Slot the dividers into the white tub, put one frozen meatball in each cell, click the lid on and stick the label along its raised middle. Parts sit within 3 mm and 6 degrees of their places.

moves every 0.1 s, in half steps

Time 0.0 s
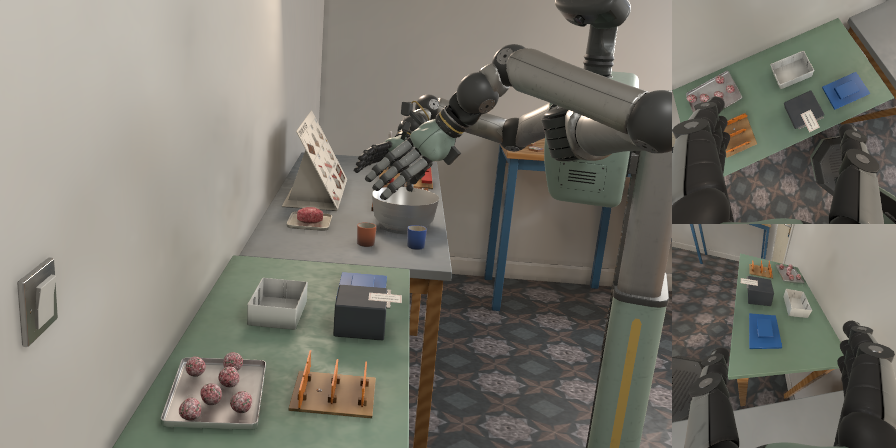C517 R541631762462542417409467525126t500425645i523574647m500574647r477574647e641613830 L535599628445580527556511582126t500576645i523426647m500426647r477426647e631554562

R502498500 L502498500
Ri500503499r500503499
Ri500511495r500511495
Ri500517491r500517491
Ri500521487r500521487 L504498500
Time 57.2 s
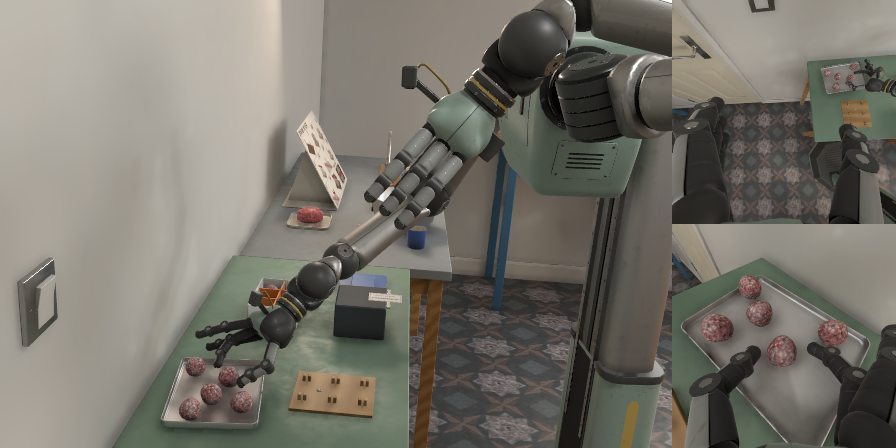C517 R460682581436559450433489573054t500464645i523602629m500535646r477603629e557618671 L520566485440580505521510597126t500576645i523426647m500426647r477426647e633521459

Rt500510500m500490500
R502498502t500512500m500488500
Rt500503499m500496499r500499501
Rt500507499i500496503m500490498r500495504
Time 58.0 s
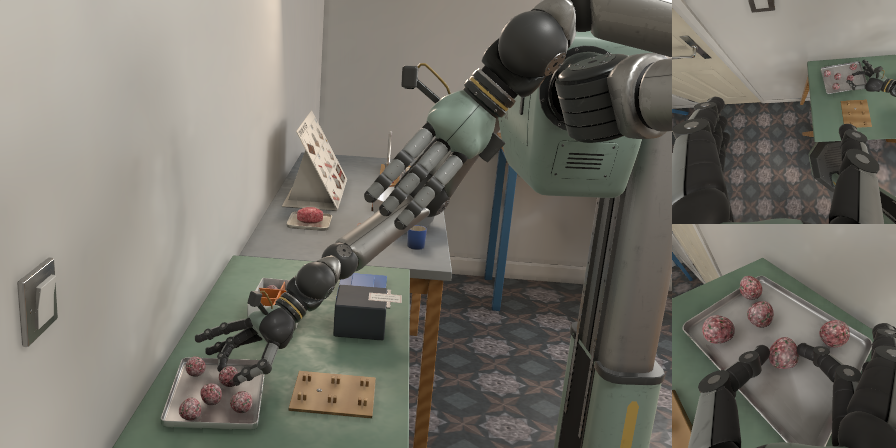C517 R460682581437559450433491573031t500474644i523596634m500523646r477596634e557618670 L520566485440580505521510597126t500576645i523426647m500426647r477426647e633521459

R502478502i500493505r500493505e496494510
R502456506i500493504r500493504e495492520
R503440522i500493504r500494504e500490538
R506436544500502500500i500493504r500494504e506488552
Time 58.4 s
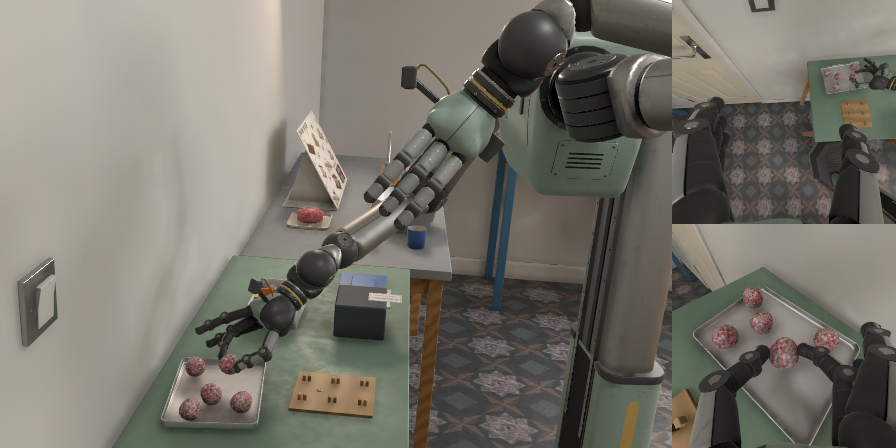C517 R460675582437559450433491573030t500475644i523588640m500523646r477588640e557616675 L519567484440580505521510597126t500576645i523426647m500426647r477426647e633521459

R509446570500502498500i500493504r500493504e513484567
R512466591i500493504r500496502e521480573
R514482603498500498500e527476577
R513492607498502496500i500496502r500498501e529472575
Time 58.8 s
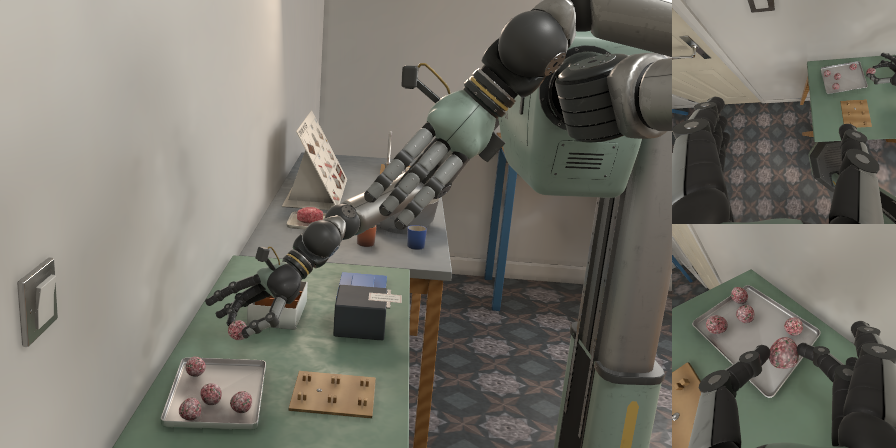C517 R463667600437560450433491574030t500475644i523580644m500523646r477583643e562612691 L520566485440580505521510597126t500576645i523426647m500426647r477426647e633521459

R515498609498502496500e529468573
R513496609498502496500
R513498611
R515496611500500498500
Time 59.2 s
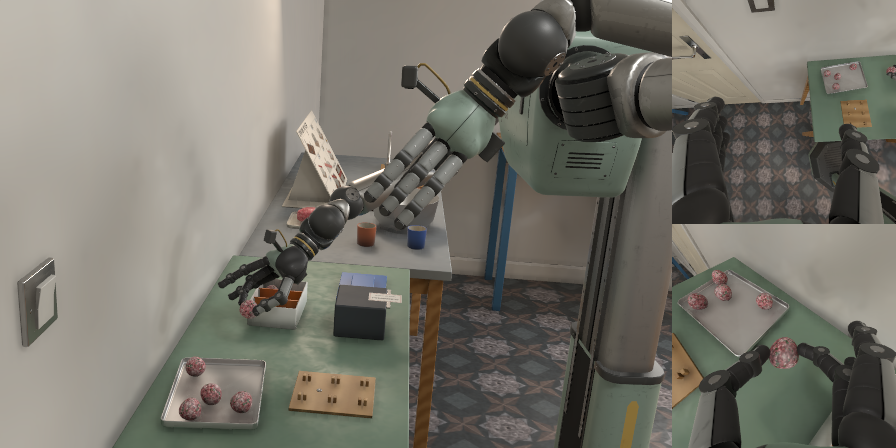C517 R465666621438561451434494575030t500475644i523578645m500523646r477581644e569605706 L520566485440580505521510597126t500576645i523426647m500426647r477426647e633521459

R515498613498500496500
R513496611498502496500e524452557
R513498609e522450553
R516498603500502496500
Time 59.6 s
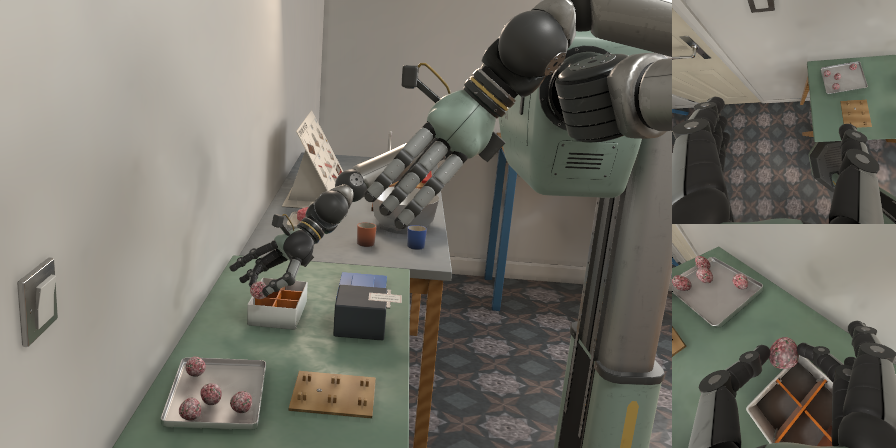C517 R469666648439562451435496576030t500475644i523578645m500523646r477581644e575595719 L520566485440580504521511597126t500576645i523426647m500426647r477426647e633521459

R514500597
R510504583498500498500
R510510558498500498500
R505512534
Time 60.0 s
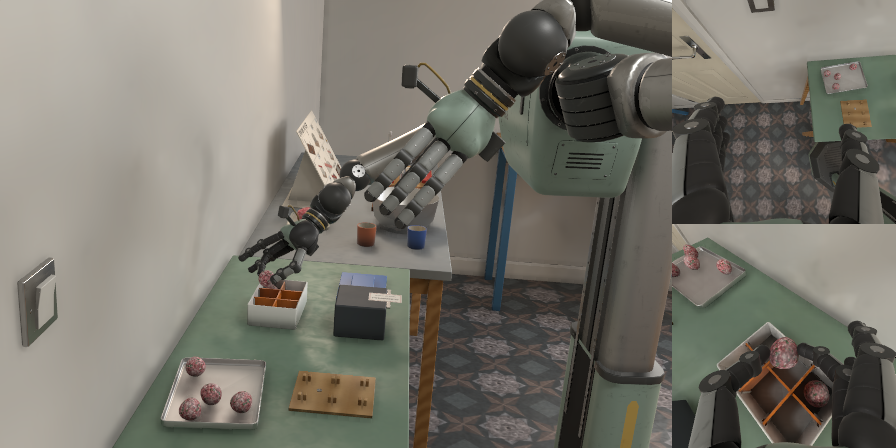C517 R471667666440563451436498576030t500475644i523578645m500523646r477581644e579588725 L520566485440580504521511597126t500576645i523426647m500426647r477426647e633521459

R503512512
R502508504
hold
R502500498
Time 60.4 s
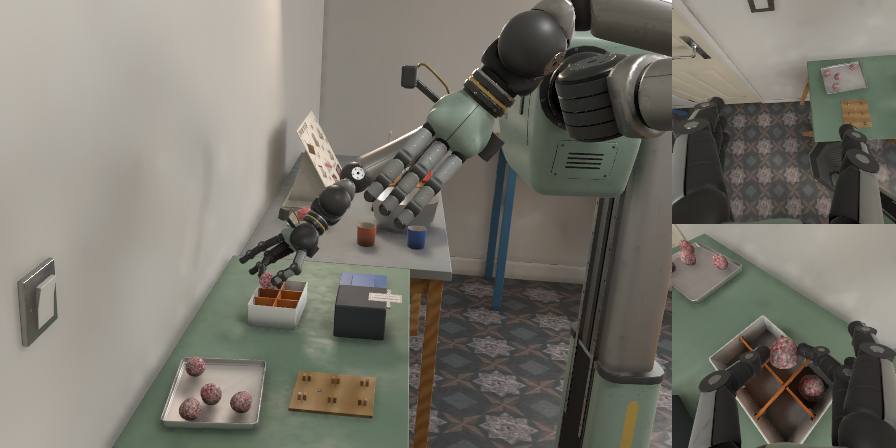C517 R472669667440563451436499576030t500475644i523578645m500523646r477581644e579588725 L519566485440580504521511597126t500576645i523426647m500426647r477426647e633521459

hold
hold
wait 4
R502498498
hold
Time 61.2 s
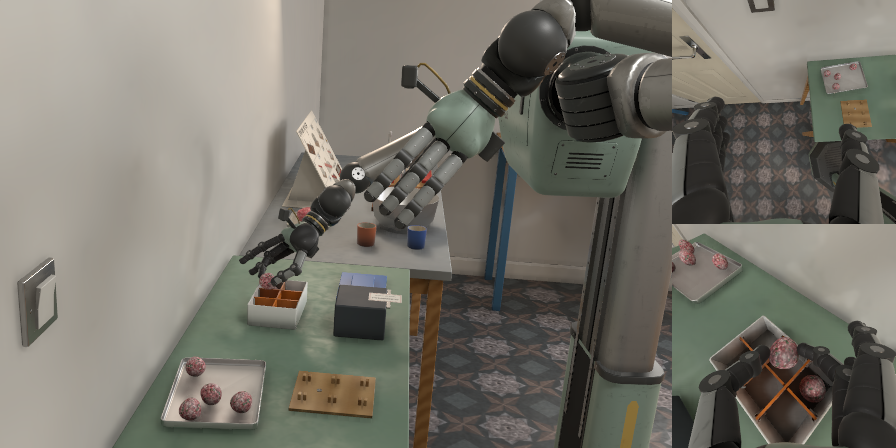C517 R472669667440563451436499577030t500475644i523578645m500523646r477581644e579589724 L520566485440580504521511597126t500576645i523426647m500426647r477426647e633521459

hold
hold
R502508502
R502516502
R502518500
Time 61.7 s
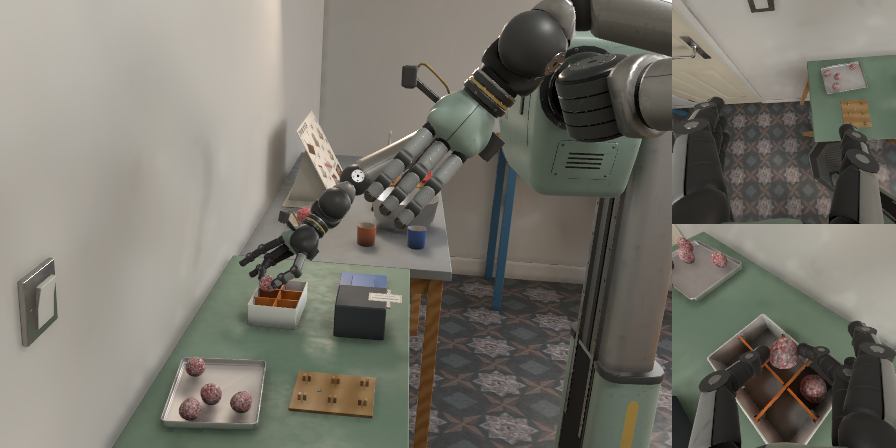C517 R472671667440563451436499576030t500475644i523578645m500523646r477581644e579590724 L520566485440580504521511597126t500576645i523426647m500426647r477426647e633521459

R502512500
R502508500
hold
R502500500
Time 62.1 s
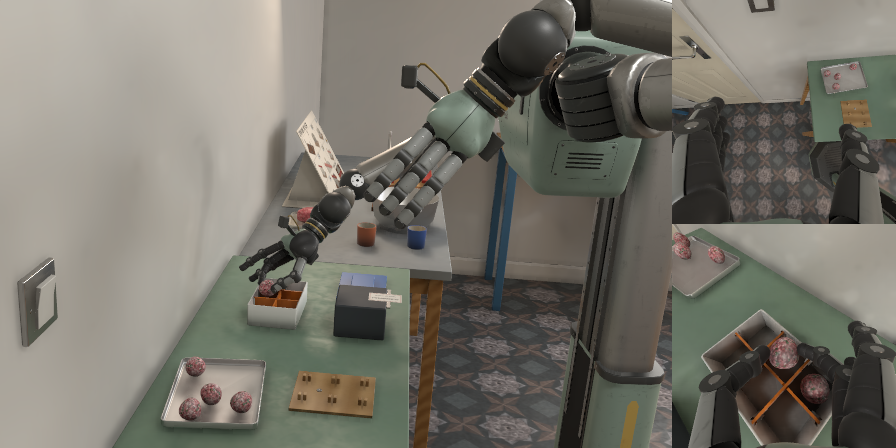C517 R472673667440563451436499576030t500475644i523578645m500523646r477581644e578591723 L520566485440580504521511597126t500576645i523426647m500426647r477426647e633521459

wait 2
Rt500506499m500491498
R502496500t500501500m500499500
Rt500499500m500501500
R502494502
R502478500t500499500m500500499
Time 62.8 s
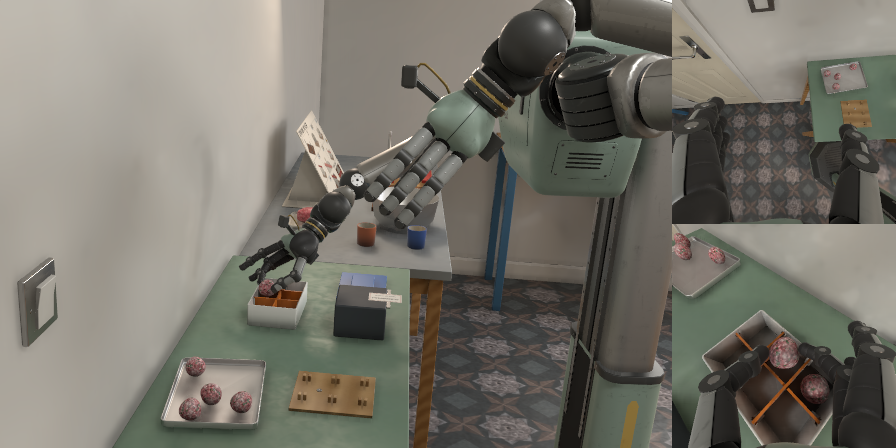C517 R472673667440563451436499576034t500473645i523578645m500525647r477581644e578591723 L520566485440580504521511597126t500576645i523426647m500426647r477426647e633521459

R500460494t500499500m500501500
R493454470500504500500t500495500i500508496m500505500r500507496
R484460441500506502500t500491500i500514492m500509500r500513492
R476480417498508502500t500491500i500519488m500510500r500517489e477530471
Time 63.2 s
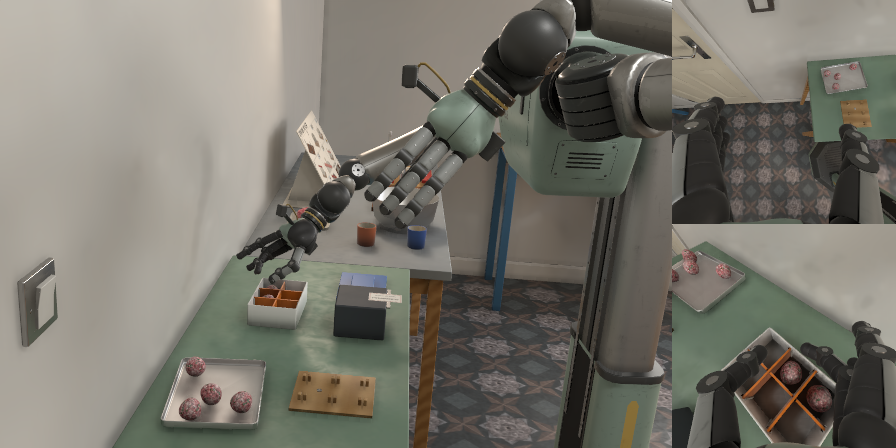C517 R470665661439563452437498578041t500470645i523584642m500528646r477586641e578590723 L520566485440580504521511597126t500576645i523426647m500426647r477426647e633521459

R470498405498510502500i500515489m500507500
R468508397498510502500i500511492r500509492
R470512399498510502500i500507495r500505495
R470514399498510504500r500504496
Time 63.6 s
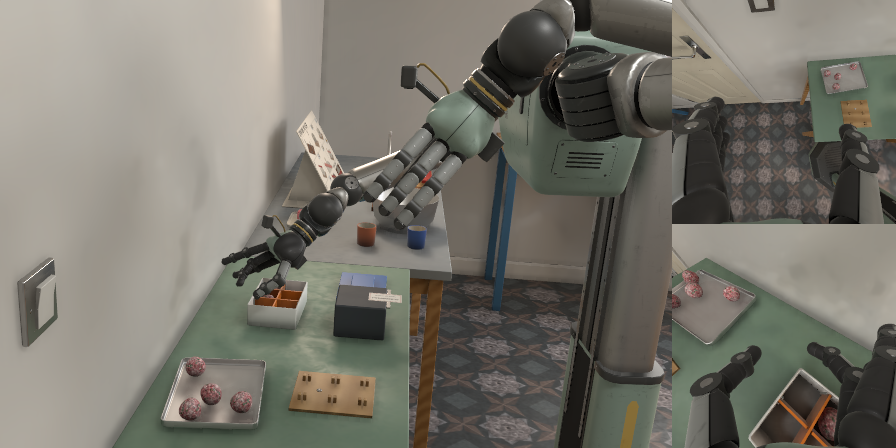C517 R462666639435562456443499582053t500464645i523601630m500535646r477598633e571601711 L519566485440580504521511597126t500576645i523426647m500426647r477426647e633520459

R470514397498510504500t500499500i500501499r500502498e465552424
R472514397498510502500i500501499e463544420
R470512399498510502500i500502498r500505496e466540414
R470514401498510504500e468536409
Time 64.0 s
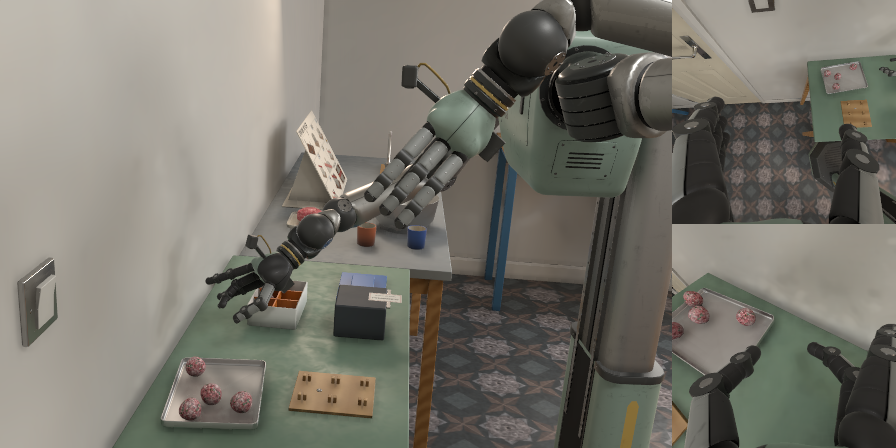C517 R456669619431560459449499586054t500463645i523601631m500535646r477597634e564612694 L520566485440580504521511597126t500576645i523426647m500426647r477426647e633521459

R470516399498510504500e468530407
R474512407498510502500i500503497e468522411
R477510419498510502500r500502498e472514417
R484508443
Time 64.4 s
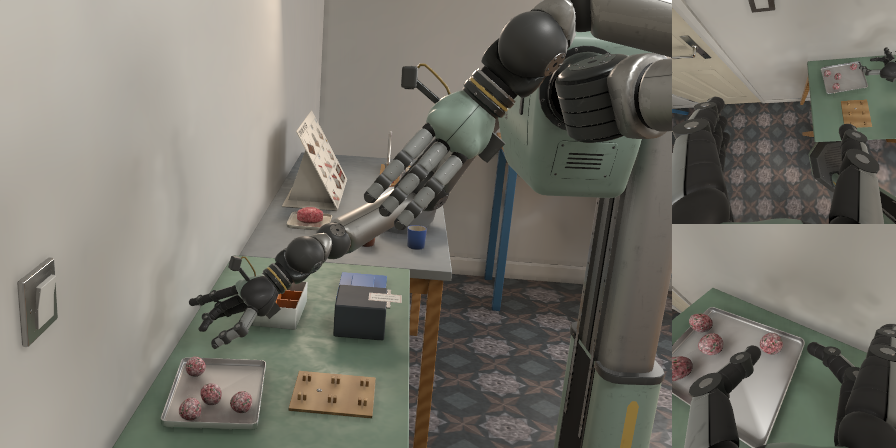C517 R448672596427558464456500590054t500463645i523601631m500535646r477601630e557617675 L519566484440580504521510597126t500576645i523426647m500426647r477426647e633521459

R491504466500504502500
R495500484r500502498
R498498494498502500500r500503497
hold
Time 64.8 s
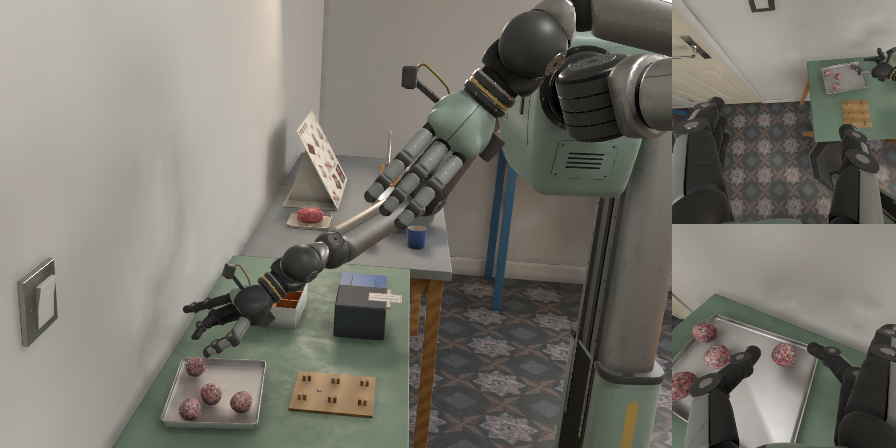C517 R446673591426557465458500591054t500463645i523601631m500535646r477601631e555617669 L520566485440580504521511597126t500576645i523426647m500426647r477426647e633521459

R502500500500500500500
hold
hold
hold
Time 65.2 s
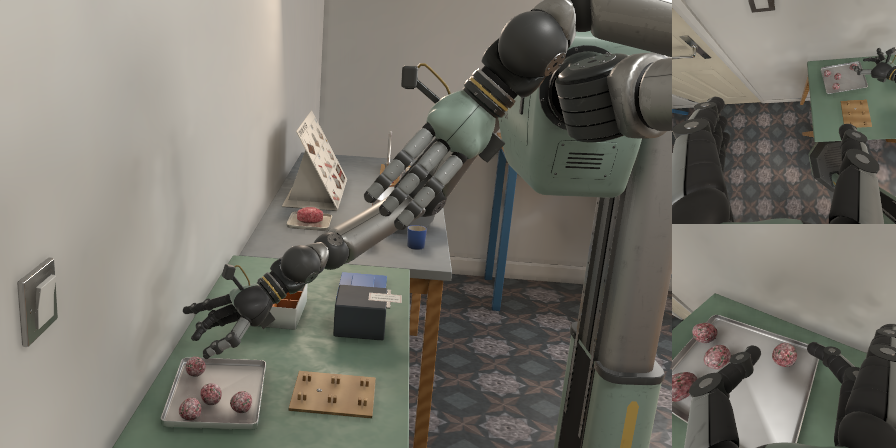C517 R446673590426557466458500591054t500463645i523601631m500535646r477601631e555617668 L520566484440580505521510597126t500576645i523426647m500426647r477426647e633521459

hold
R502496504
hold
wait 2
R500512502
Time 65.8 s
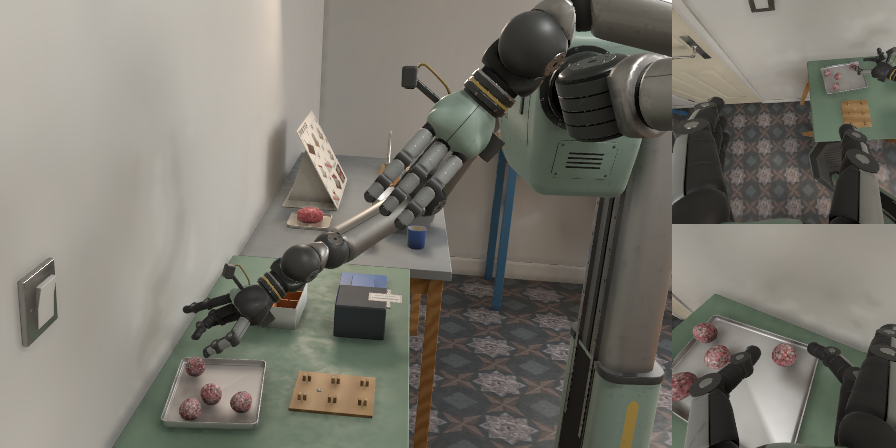C517 R446673591426557465458500591054t500463645i523601631m500535646r477601631e555617669 L520566485440580505521510597126t500576645i523426647m500426647r477426647e633521459

R496524502
R494530500498498500500
R492528498
R494522498
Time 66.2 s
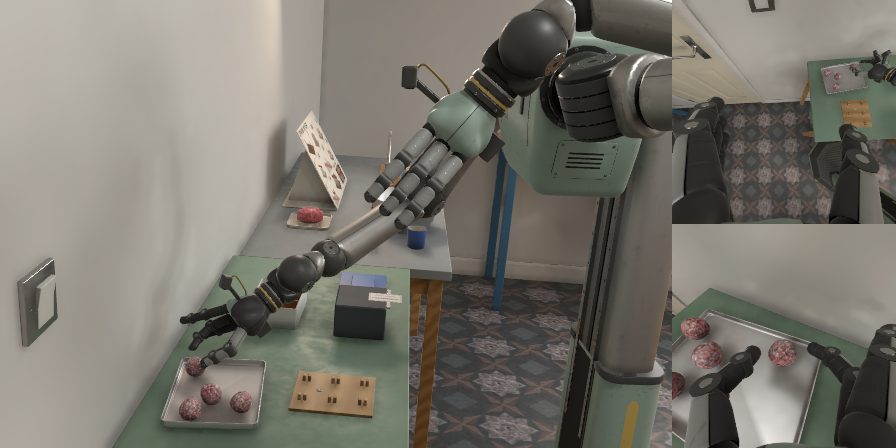C517 R444679590426557464457501590054t500463645i523601631m500535646r477601631e554617665 L520566484440580505521510597126t500576645i523426647m500426647r477426647e633521459

R498514498
R500510500
hold
R502500502
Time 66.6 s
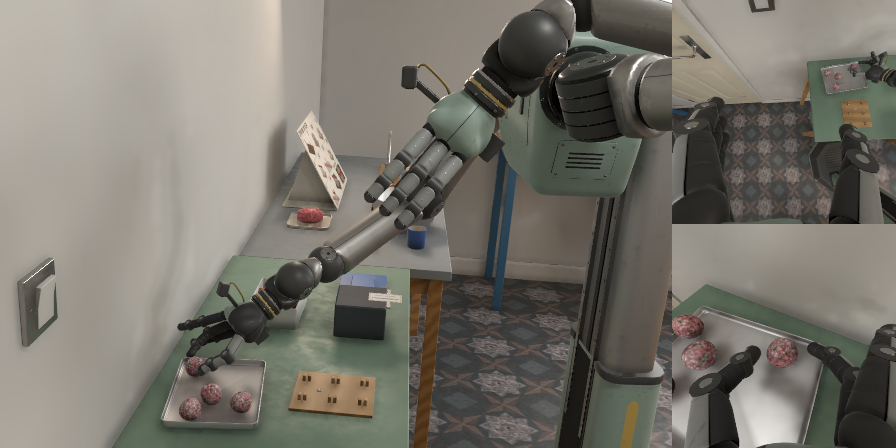C517 R444682590426557464457501590054t500463645i523601631m500535646r477601631e553617663 L520566485440580505521510597126t500576645i523426647m500426647r477426647e633521459

hold
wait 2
R502500500t500503500i500502498m500497500r500502498
R502500498500502500500t500507500m500493500
Rt500510500m500490500
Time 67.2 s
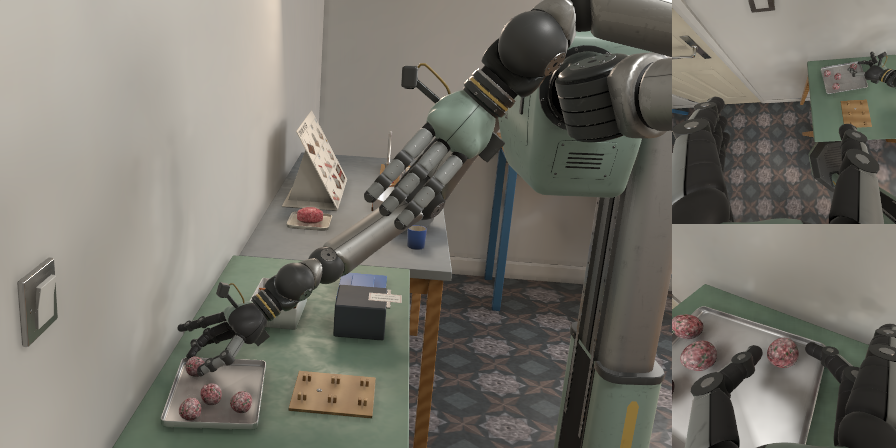C517 R444682589426557465458501591047t500467645i523600631m500531647r477600631e553617662 L520566485440580505521510597126t500576645i523426647m500426647r477426647e633521459

Rt500512500m500488500
Rt500503499i500502498m500496499r500502498
Rt500507499i500500499m500490498r500500499
Rt500502499i500503498m500496499r500503498
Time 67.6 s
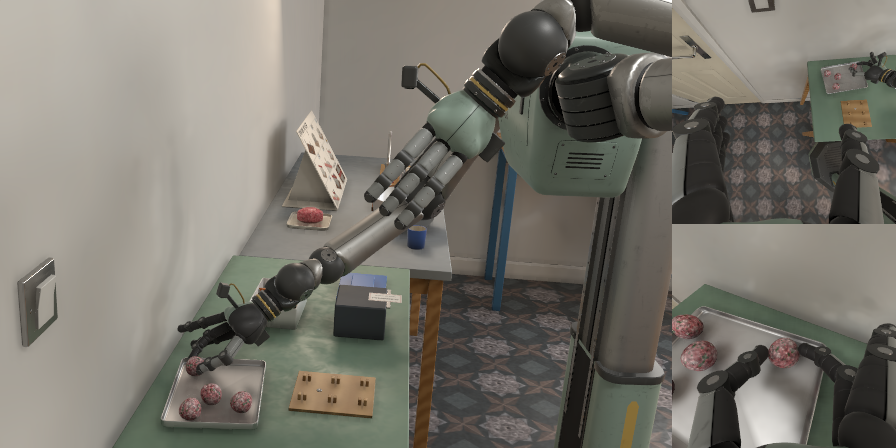C517 R444682589426557465458501591033t500473645i523598633m500523646r477598633e553617662 L520566485440580505521510597126t500576645i523426647m500426647r477426647e633521459

Rt500506499i500501499m500492498r500501499
Rt500507499i500498502m500491498r500498502
R502494502i500494504r500494504
R502478502t500507498i500493505m500490497r500494505
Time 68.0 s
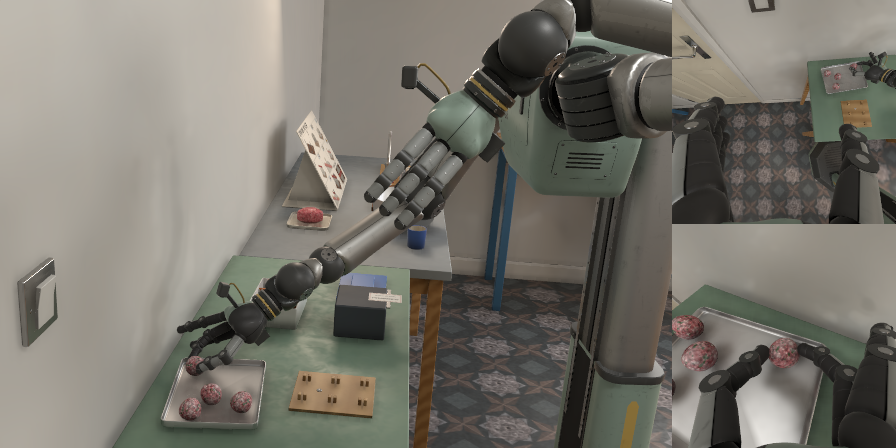C517 R444682589426557465458500591031t500474645i523596635m500523646r477596635e553617662 L520566484440580505521510597126t500576645i523426647m500426647r477426647e633521459

R502460506t500507498i500494504m500489497r500494504e497496524
R507444518500496500500t500508498i500493504r500493504e500494544
R514436537502494500500i500493504m500488497r500494504e507492560
R523444561502492500500t500508498i500493504m500487497r500494504e517488577
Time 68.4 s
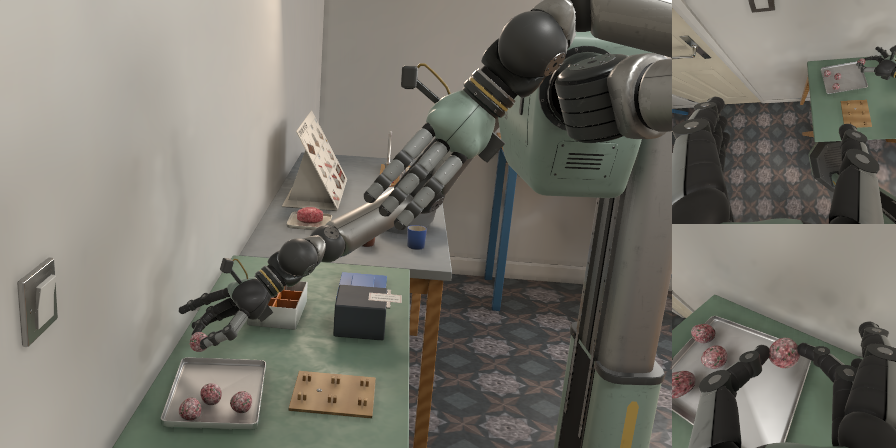C517 R446670594427558464455499589031t500475645i523586641m500523646r477587641e554616672 L519566484440580505521510597126t500576645i523426647m500426647r477426647e633521459

R531464577502488498500t500509497i500493504m500485495r500494503
R534480590502484498500t500511497i500494503m500483495r500497501
R538490598502484498500t500512497m500482494r500499500
R540496602502484498500i500497501r500497501e530466591
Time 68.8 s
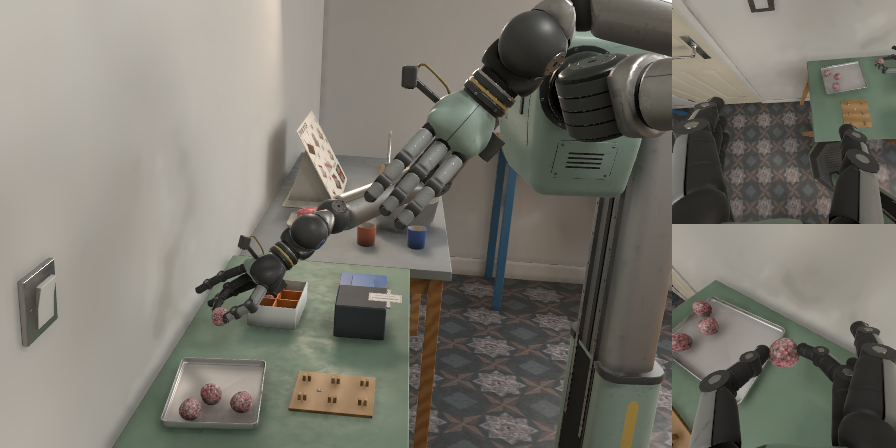C517 R454666614432560457446499584030t500475645i523580644m500523646r477583643e561612690 L520566485440580505521510597126t500576645i523426647m500426647r477426647e633521459

R540498600502484498500i500497501r500495502e526458587
R538496602502482498500
R538498598502482498500
R538498598502484498500
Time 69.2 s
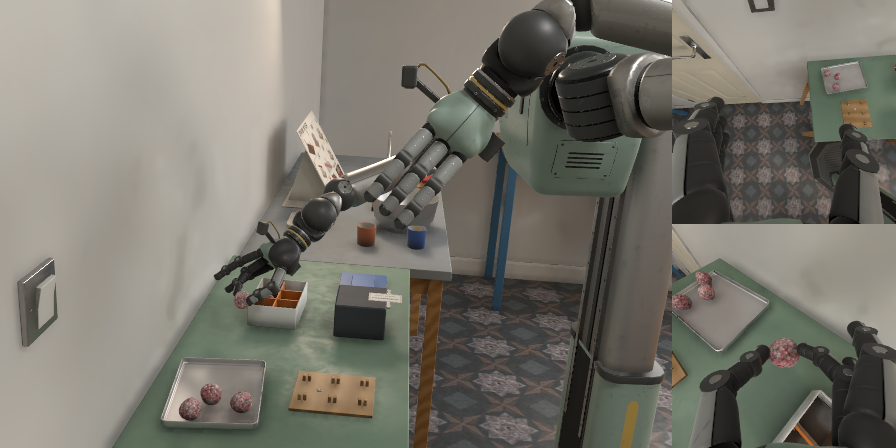C517 R462666635439561450436498577030t500475645i523577645m500523646r477578645e568603708 L520566485440580505521510597126t500576645i523426647m500426647r477426647e633521459

R536498594502486498500
R532500583502486498500
R527504571502488498500
R518510549502492498500
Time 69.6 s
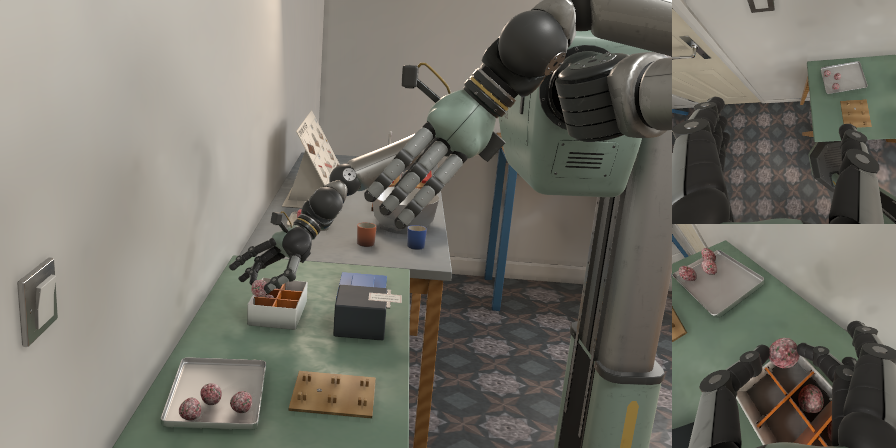C517 R469667652445563446429498570030t500475645i523577645m500523646r477578645e574594719 L520566485440580505521511597126t500576645i523426647m500426647r477426647e633521459

R511512526
R506510510500498500500
R502506502
hold
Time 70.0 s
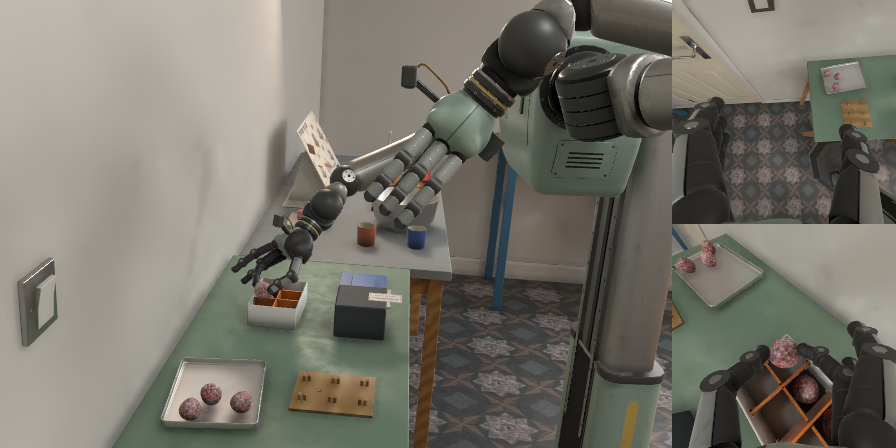C517 R470669654446563445428498569030t500475645i523577645m500523646r477578645e574593720 L519566485440580504521511597126t500576645i523426647m500426647r477426647e633521459

hold
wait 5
R502500498
hold
hold
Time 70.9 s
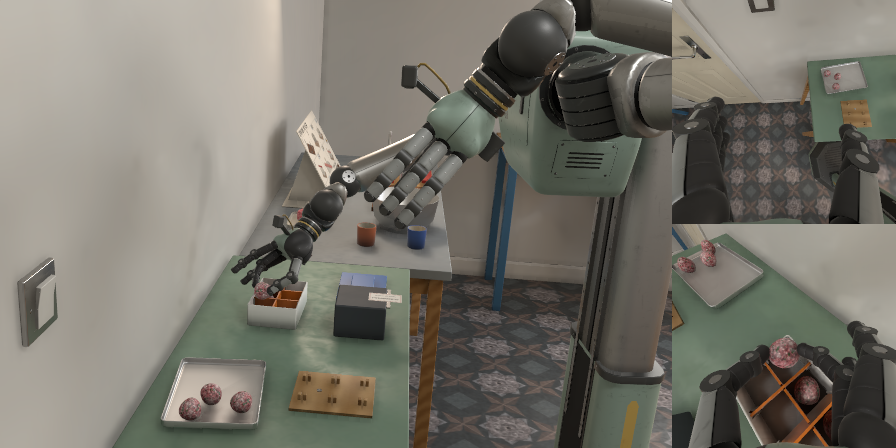C517 R470669654445563445428498569030t500475645i523577645m500523646r477578645e574594719 L520566485440580504521511597126t500576645i523426647m500426647r477426647e633521459

hold
R502510502
R502520500
R502520500e492504494
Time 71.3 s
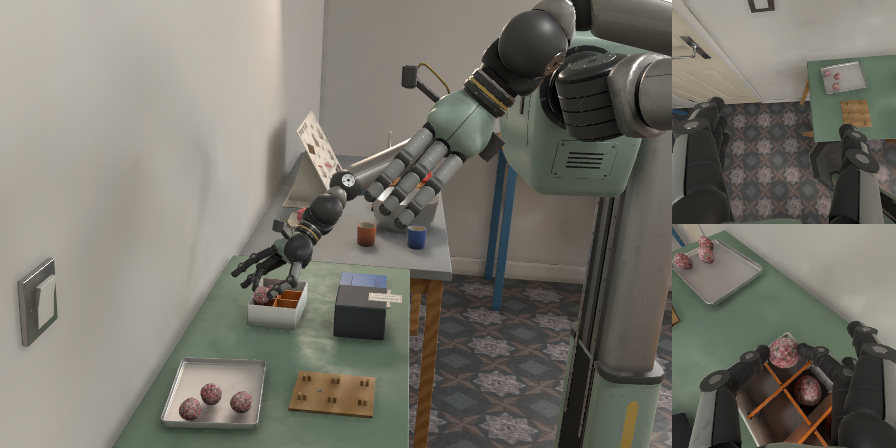C517 R470672654445563445428498569030t500475645i523577645m500523646r477578645e574595718 L520566485440580504521511597126t500576645i523426647m500426647r477426647e633521459

R502516500
R502510500
R502506500
hold
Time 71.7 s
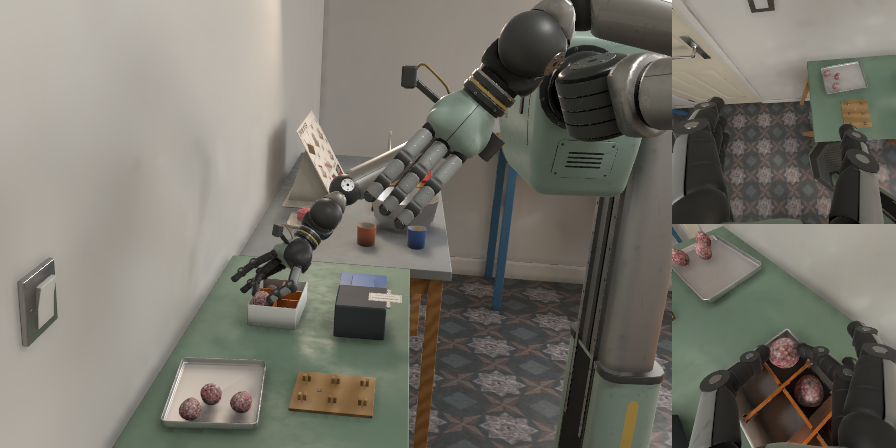C517 R470674654445563445428498569030t500475645i523577645m500523646r477578645e573595718 L520566485440580504521511597126t500576645i523426647m500426647r477426647e633520459

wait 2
Rt500506498m500491497
R502496500t500499500m500499500
Rm500501500
R502494502
R502478500t500499500m500501500
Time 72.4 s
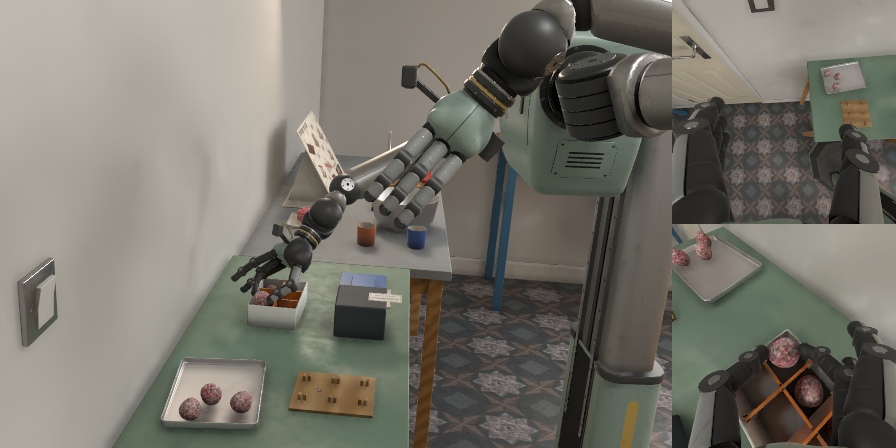C517 R470674654445563445428498569034t500473645i523577645m500525647r477578645e573595718 L520566485440580504521511597126t500576645i523426647m500426647r477426647e633520459

R502460494
R503452468500502500500t500495500i500507497m500505500r500507497
R505458440500502502500t500492500i500516491m500508500r500515492
R504476414500504504500t500491500i500517491m500510500r500516490
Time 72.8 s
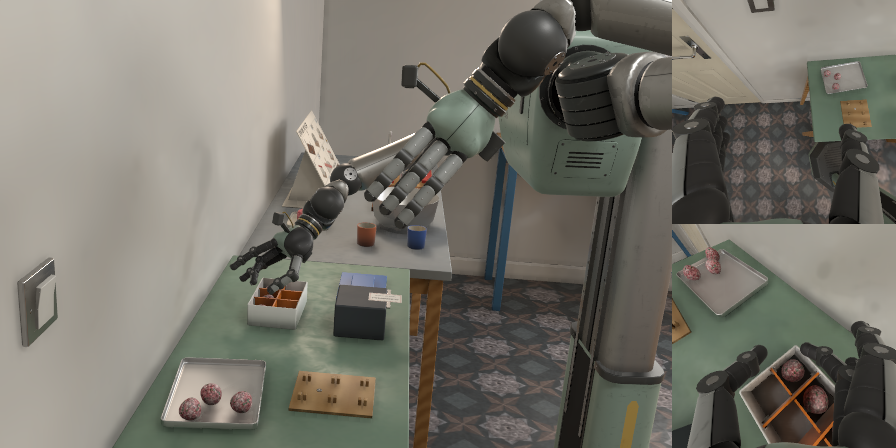C517 R470665647445563446429497570041t500470645i523584642m500528647r477585642e573594719 L520566485440580504521511597126t500576645i523426647m500426647r477426647e633520459

R504494400i500515490r500513491
R505506392500504502500i500511492r500511492e482546451
R503508392500504504500i500507494e482546445
R505512392502504504500i500505496r500505496e485548437
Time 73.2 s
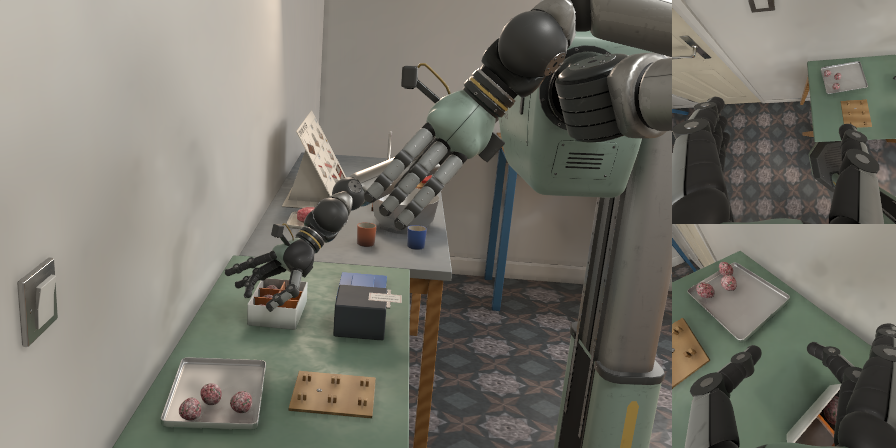C517 R470666624442562448431496572053t500464645i523601631m500535647r477600631e570604709 L519566485440580504521511597126t500576645i523426647m500426647r477426647e633521459

R507512390502504504500t500499500r500502498e487548431
R507510394500506504500i500503497e487544429
R505510394500506504500i500502498e487542425
R505512394500504504500e485538419
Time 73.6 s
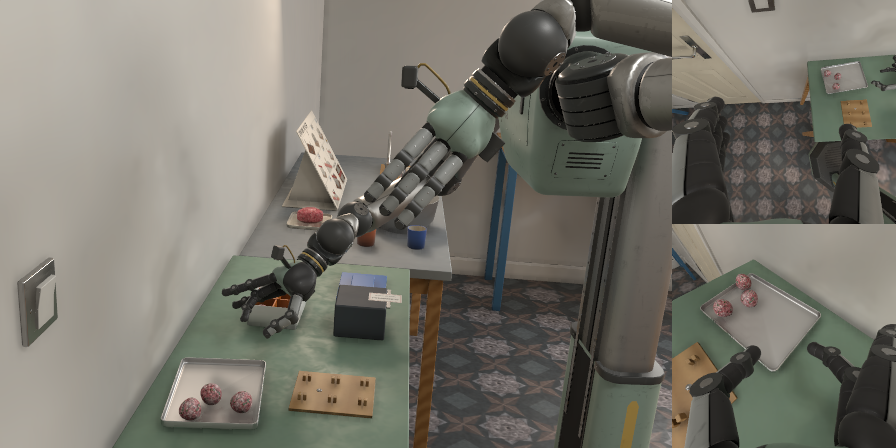C517 R470668600438561450434493574054t500463645i523601630m500535647r477602629e567613693 L520566485440580504521511597126t500576645i523426647m500426647r477426647e633521459

R505512392500504504500i500502498e486534415
R504510396500504504500e486528413
R506510396500504504500e486522411
R506510402500504504500e486516411
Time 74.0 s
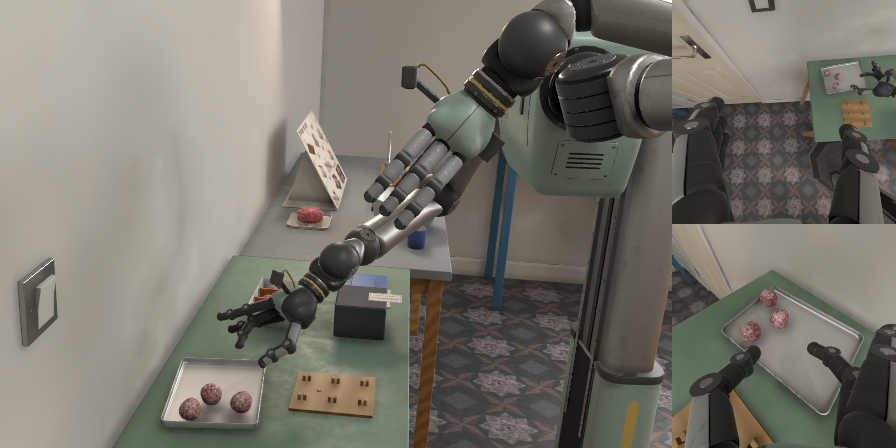C517 R470671576435559452436492576054t500463645i523601631m500535647r477602629e563620674 L520566484440580504521511597126t500576645i523426647m500426647r477426647e633521459

R504508418502504504500e485510421
R503504438e488506441
R504502460500502502500e494502460
R503502482
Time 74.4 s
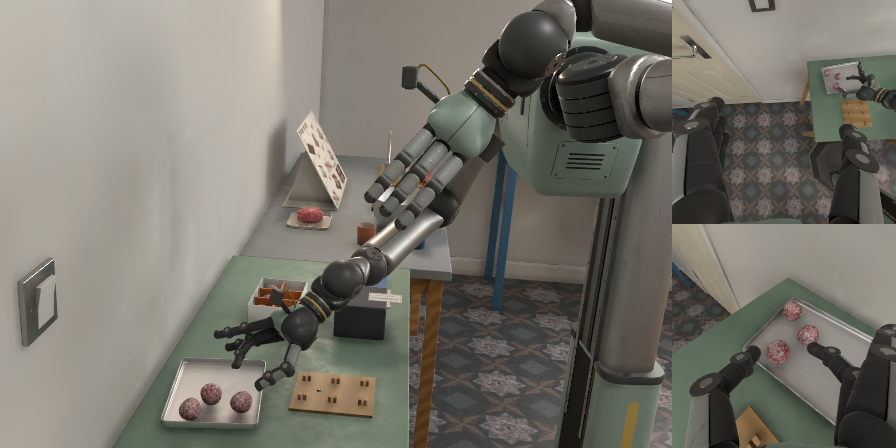C517 R470673563433558454437490577054t500463645i523601631m500535647r477602629e561621661 L520567484440580505521510597126t500576645i523426647m500426647r477426647e633521459

R502498492
hold
hold
hold
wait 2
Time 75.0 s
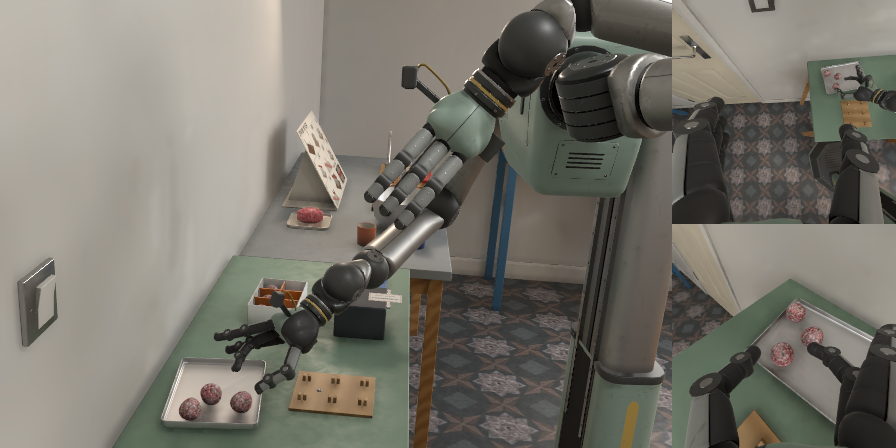C517 R470673560433558454438490578054t500463645i523601631m500535647r477602629e561621660 L520566484440580505521510597126t500576645i523426647m500426647r477426647e633521459

R502498504
hold
hold
hold
R498512500
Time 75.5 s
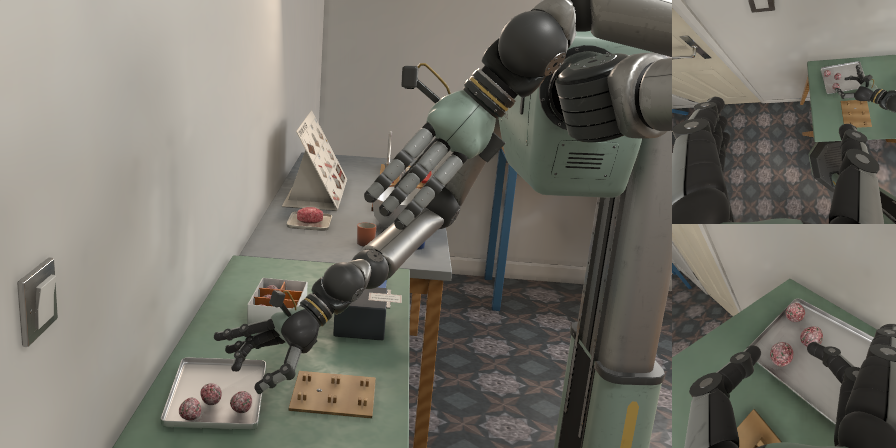C517 R470673561433558454438490578054t500463645i523601631m500535647r477602629e561621660 L520566485440580505521510597126t500576645i523426647m500426647r477426647e633521459

R496526498
R494530498
R494528498
R494524498
